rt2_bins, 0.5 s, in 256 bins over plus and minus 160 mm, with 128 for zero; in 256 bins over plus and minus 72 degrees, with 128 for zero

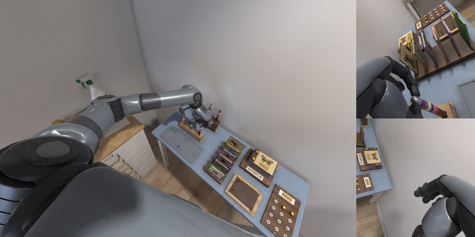R 253 -681 1362, -25 -12 -96, 93 24 -28, 96, tips 17 -13 122, 29 106 123, 6 107 125, -18 107 121. L 551 51 957, 2 1 -100, 8 100 1, 2, tips 17 -32 107, 25 -56 109, 6 -45 63, -14 -43 56. Base. Head 22 53. Camera 119 27 1559, 56 22 -80, 37 -93 0

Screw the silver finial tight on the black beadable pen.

0 128 128 128 128 128 128 0 128 128 128 128 128 128 128 128 128 128 128 128 125 127 128 128 128 54 255 128 128 128 128 128 128 128 128 128 128 128 128 128 128 128 128 128
